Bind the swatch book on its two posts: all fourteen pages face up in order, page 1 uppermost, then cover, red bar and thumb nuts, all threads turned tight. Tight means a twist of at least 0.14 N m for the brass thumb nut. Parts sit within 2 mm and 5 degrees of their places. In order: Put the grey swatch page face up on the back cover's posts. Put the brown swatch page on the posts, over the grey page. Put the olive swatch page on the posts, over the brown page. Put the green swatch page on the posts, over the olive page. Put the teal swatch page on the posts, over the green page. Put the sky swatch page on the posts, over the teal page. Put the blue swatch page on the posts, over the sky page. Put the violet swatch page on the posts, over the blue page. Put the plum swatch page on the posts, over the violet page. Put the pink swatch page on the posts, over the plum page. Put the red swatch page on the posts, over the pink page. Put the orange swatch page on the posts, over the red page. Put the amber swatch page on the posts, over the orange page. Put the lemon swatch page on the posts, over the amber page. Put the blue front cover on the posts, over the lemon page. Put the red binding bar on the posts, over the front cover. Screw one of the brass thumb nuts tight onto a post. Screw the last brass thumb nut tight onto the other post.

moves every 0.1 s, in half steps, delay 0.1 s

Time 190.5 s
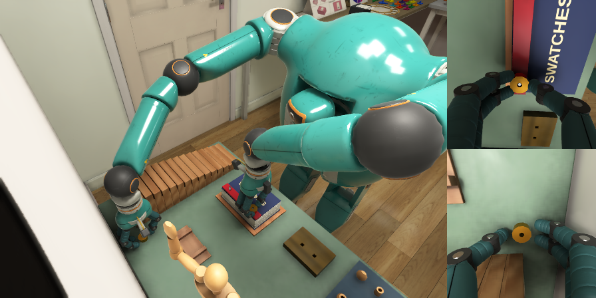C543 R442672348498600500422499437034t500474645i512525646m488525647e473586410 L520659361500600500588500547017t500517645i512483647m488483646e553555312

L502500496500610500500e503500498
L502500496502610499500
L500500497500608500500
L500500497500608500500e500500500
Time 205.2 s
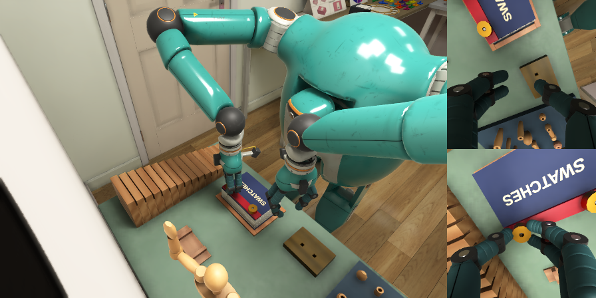C543 R504658380500600500528500404017t500481645i512514646m488515647e463562430 L540640347500600500598500517034t500526646i512475647m488475646e576538299

R502500499500548500500
R502500499500576500500
R502500499500598500500e498506501
R502500499500608500500
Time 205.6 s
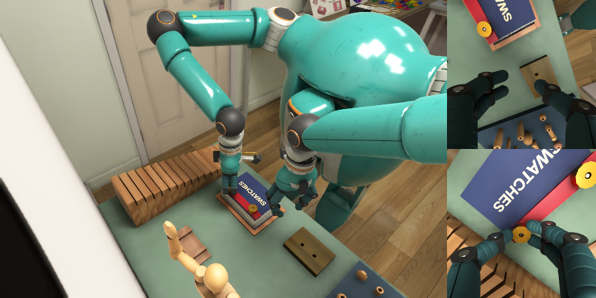C543 R504658380500600500475500403017t500481646i512514646m488515647e463563431 L540640348500600500598500517034t500526646i512475647m488475646e576538299

R502500499500608500500
R502500499500608500500e500510503
R502500499500610500500
R502500499500610500500
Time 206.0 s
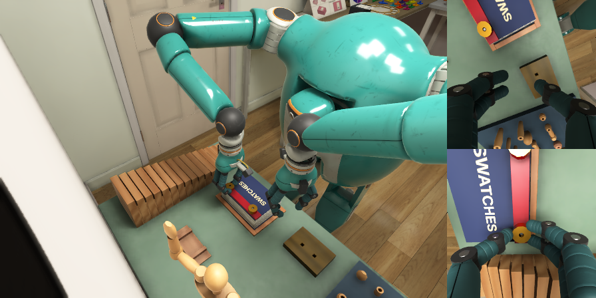C543 R504658380500600500418500443017t500481646i512514646m488515647e462565432 L540640348500600500598500517034t500526646i512475647m488475646e576538299

R502500499500608500500e497512502
R502500499500608500500
R502500499500610500500
R502500499500610500500e500510503
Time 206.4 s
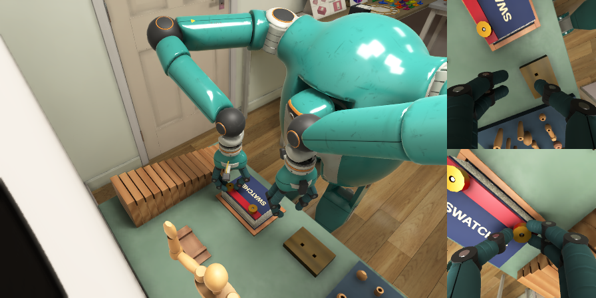C543 R504658380500600500405500531016t500481645i512515646m488515647e462569433 L540640347500600500598500517034t500526646i512475647m488475646e576538299

R502500499500608500500
R502500499500608500500
R502500499500610500500e498512504
R502500499500610500500
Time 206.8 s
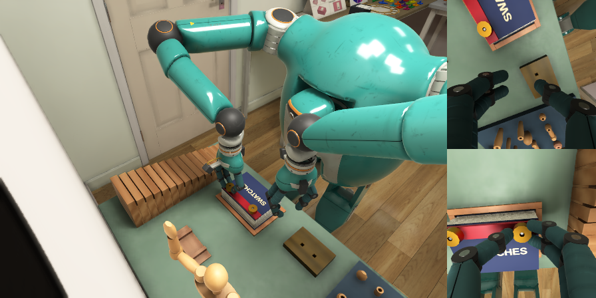C543 R504658380500600500458500591016t500481645i512515646m488515647e461571434 L540640348500600500598500517034t500526646i512475647m488475646e576538299

R502500499500608500500
R502500499500608500500e499512506
R502500499500608500500
R502500499500608500500
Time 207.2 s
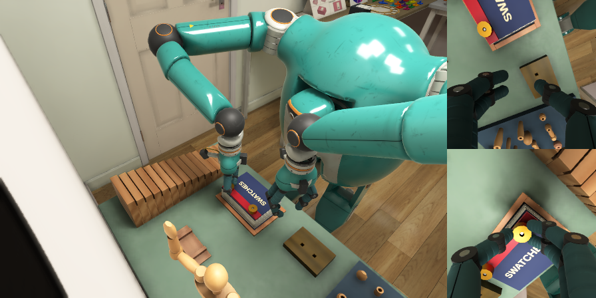C543 R504658380500600500537500593016t500481645i512515646m488515647e461574435 L540640348500600500598500517034t500526646i512475647m488475646e576538299

R502500499500608500500e500512503
R502500499500610500500
R502500499501610502500
R502500499501610502500e501514504
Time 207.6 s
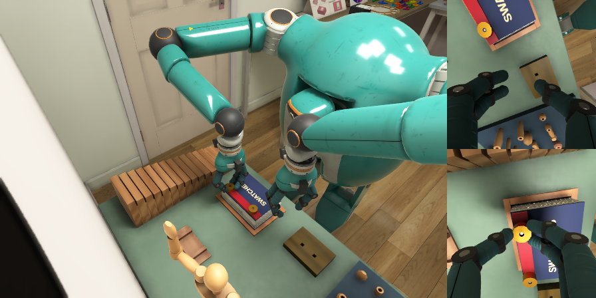C543 R504658380500600500593500536017t500481646i512515646m488515647e461577437 L540640348500600500598500517034t500526646i512475647m488475646e576538299

R502500499500608500500
R500498500500608500500
R501500502500602500500e498512504
R500500500500564500500
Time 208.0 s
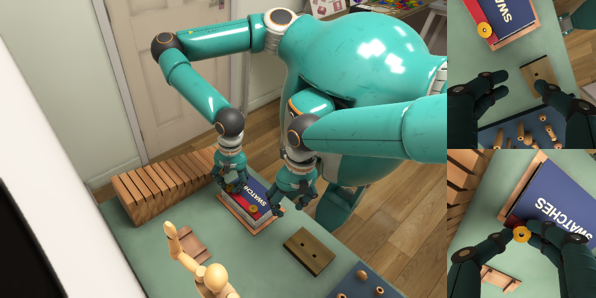C543 R504658380500600500591500459017t500481646i512515646m488515647e461580438 L540640347500600500598500517034t500526646i512475647m488475646e576538299

hold
R500498500500504500500
hold
hold
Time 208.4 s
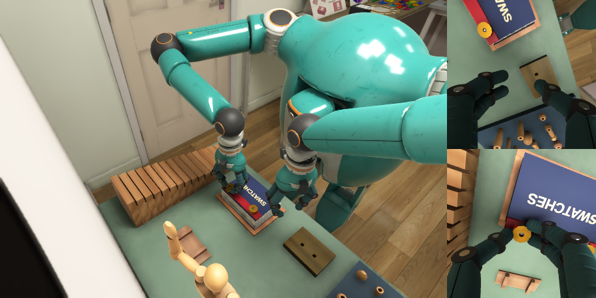C543 R504658380500600500586500450017t500481646i512515646m488515647e461580438 L540640347500600500598500517034t500526646i512475647m488475646e576538299

R500500500500498500500t500507498i500496499m500493498
R500500500500494500500t500503499i500499499m500498499
R498500501500482500500t500499500i500501500m500501500
R498500501500464500500t500498500i500502500m500502500
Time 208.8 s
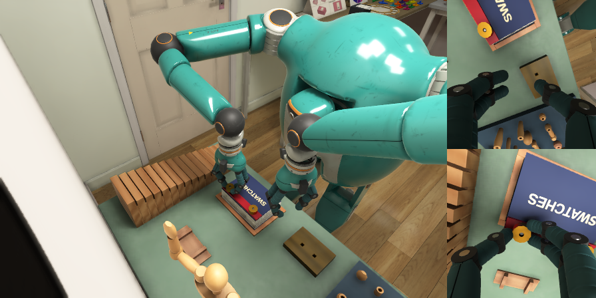C543 R504658380500600500588500453018t500480646i512515646m488515647e461580438 L540640347500600500598500517034t500526646i512475647m488475646e576538299

R497500500500434500500t500497500i500503500m500503500
R499500498500408500500t500496500i500504500m500504500
R499498498500396500500i500505500m500507500e501480492
R502500499500394500500
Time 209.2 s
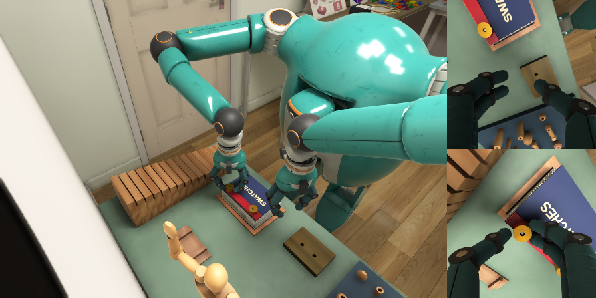C543 R503658380500600500600500506025t500477646i512519646m488519647e461579438 L540640347500600500598500517034t500526646i512475647m488475646e576538299

R502500499500394500500t500500499m500503499
R502500499500394500500
R500498497500394500500m500499500e501482492
R502500499500394500500
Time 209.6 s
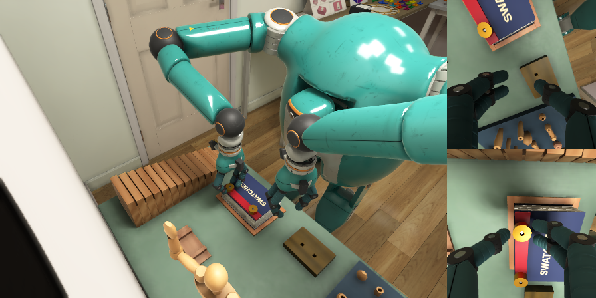C543 R504658380500600500558500582029t500476645i512522646m488523646e461574435 L540640347500600500598500517034t500526646i512475647m488475646e576538299

R503500500500394500500
R503500500499392498500e501486494
R502498499499394498500
R501500502500394500500
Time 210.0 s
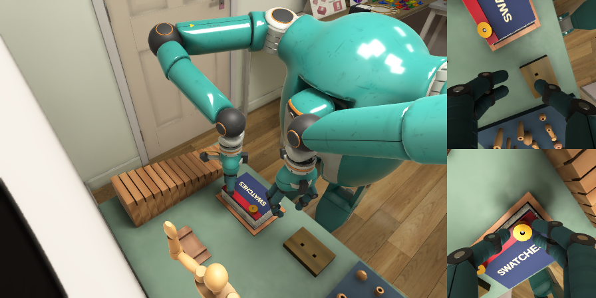C543 R504658380500600500482500598029t500476645i512522646m488523647e461572434 L540640347500600500598500517034t500526646i512475647m488475646e576538299

R501500502500392500500
R501500502500392500500e503484493
R501498502500394500500
R501498502500394500500
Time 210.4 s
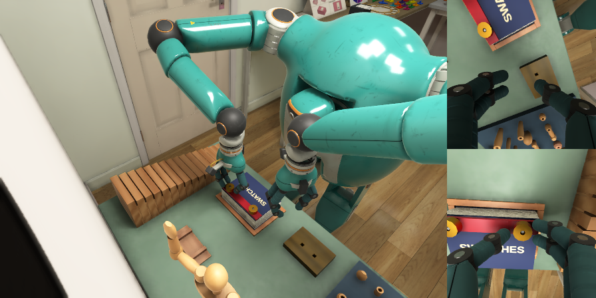C543 R504657380500600500417499555029t500476645i512522646m488523647e462569433 L540640347500600500598500517034t500526646i512475647m488475646e576538299

R501500502499394498500
R501500502499394498500e502486496
R500500503500394500500
R498500501500394500500
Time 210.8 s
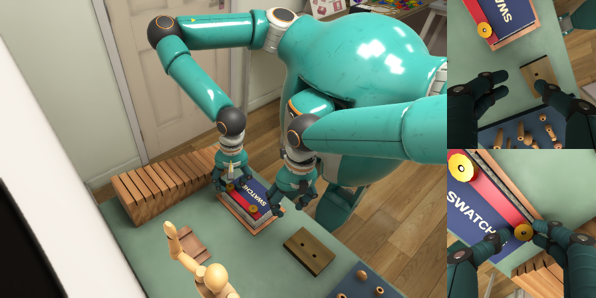C543 R504657380500600500401500489029t500476645i512522646m488522647e462567433 L540640348500600500598500517034t500526646i512475647m488475646e576538299

R498500501500394500500
R498498501500394500500e504484495
R498498501500392500500
R498500501500394500500
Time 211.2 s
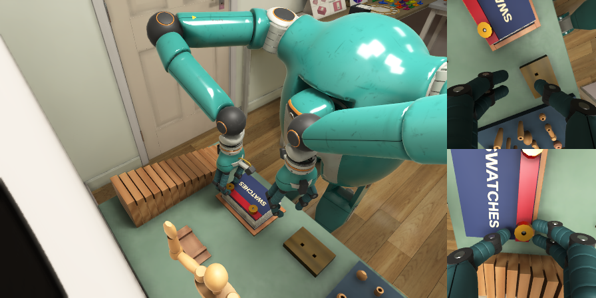C543 R504657381500600500439500421029t500476645i512522646m488522647e462564432 L540640347500600500598500517034t500526646i512475647m488475646e576538299

R498502501500394500500
R497500500500400500500
R500498500500438500500e504488495
R500500500
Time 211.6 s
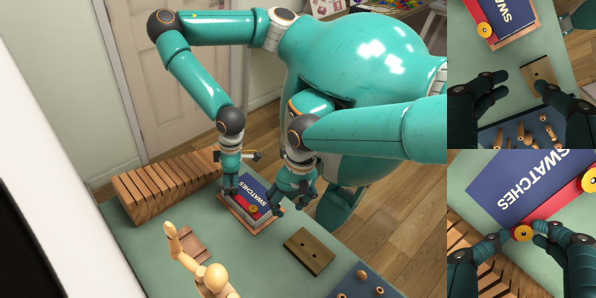C543 R504657381500600500508500400029t500476645i512522646m488522647e463563431 L540640347500600500598500517034t500526646i512475647m488475646e576538299

R500500500
R500500500502500499500
hold
hold
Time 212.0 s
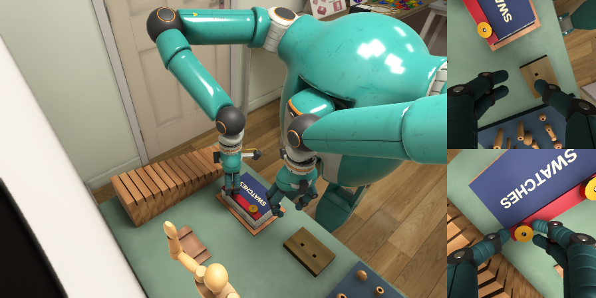C543 R504657381500600500512500401029t500476645i512522646m488522647e463562431 L540640347500600500598500517034t500526646i512475647m488475646e576538299

R499500498t500503501i500497501m500495500
R499500498500502500500t500504501i500496501m500494500
R500500500500506500500i500495500
R500500500500514500500t500505500i500494500m500494500
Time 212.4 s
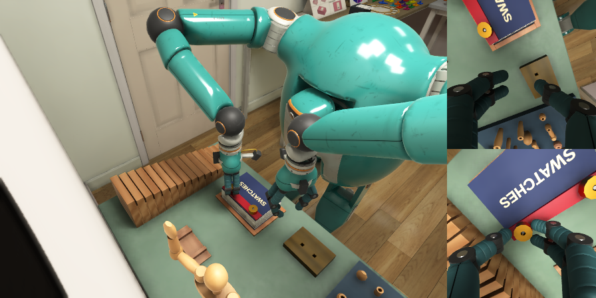C543 R504657380500600500510500401022t500480646i512519647m488518647e463562431 L540640347500600500598500517034t500526646i512475647m488475646e576538299

R500500500500532500500t500506500i500494500m500499500
R501500502500552500500t500506500i500494500
R503500500500574500500t500503498i500498498m500496498
R503502500500594500500t500506497i500495497m500491497e500508500
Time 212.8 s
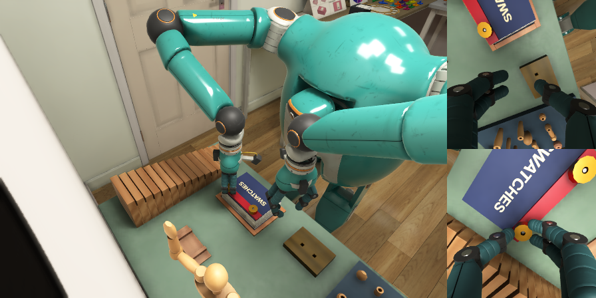C543 R504657381500600500473500404018t500482646i512517648m488519648e463563431 L540640347500600500598500517034t500526646i512475647m488475646e576538299

R502502499501602502500t500506497i500494497
R503500498501604502500
R503500498500604500500t500507497 L500500500
R503500498498604501500i500494498m500491497e498508501
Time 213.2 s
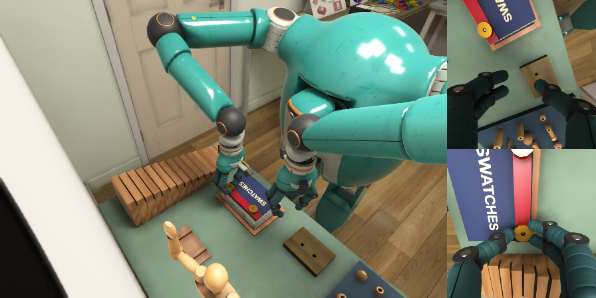C543 R504657380500600501419500442017t500483645i512516646m488517647e463565431 L540640347500600500598500517034t500526646i512475647m488475646e576538299

R503500498498604501500t500508497i500493498m500490497
R503500498500604500500t500509497
R502500496500606500500i500492497e498510501
R502500496500606500500t500508497
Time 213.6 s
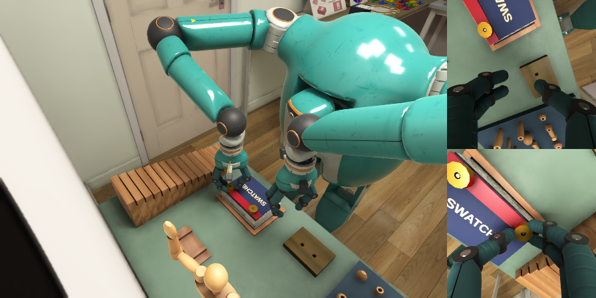C543 R504657380500600500401500516016t500483645i512517647m488518647e462567432 L540640347500600500598500517034t500526646i512475647m488475646e576538299

R502500496500604500500m500489496
R499500496500604500500e500510503
R499500496500604500500
R499500496498604501500
